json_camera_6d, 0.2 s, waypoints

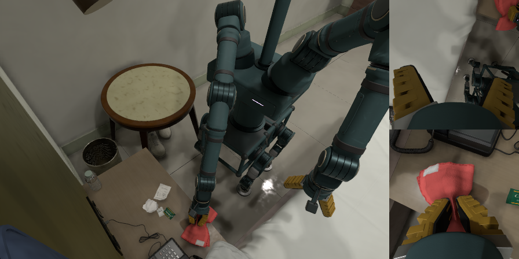R 10 383 998, -16 91 38, -95 -25 18, 5. L 335 206 715, -2 64 77, -72 -54 43, 87. Camera 1455, 2 -64 -77
{"right": {"position": [0.010, 0.383, 0.998], "rotation": [-0.256, 0.333, -0.907, -0.953, -0.246, 0.179], "gripper": 0.005}, "left": {"position": [0.335, 0.206, 0.715], "rotation": [-0.689, 0.547, -0.475, -0.724, -0.540, 0.429], "gripper": 0.087}}

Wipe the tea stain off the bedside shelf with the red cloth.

{"right": {"position": [0.000, 0.391, 1.014], "rotation": [-0.253, 0.331, -0.909, -0.954, -0.244, 0.176], "gripper": 0.005}, "left": {"position": [0.335, 0.206, 0.715], "rotation": [-0.689, 0.547, -0.475, -0.724, -0.540, 0.429], "gripper": 0.087}}
